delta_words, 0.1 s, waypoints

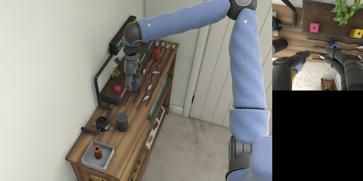R -28 947 932, 0 100 1, 30 -1 95, 42, tips 0 -33 176, 15 31 178, -15 32 178. Base. Camera 1081, -1 73 68, 100 1 0

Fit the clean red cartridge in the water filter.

R right 12 down 1 away 24 cw 2 close 1t500500500i500500500m500500500 B500501500
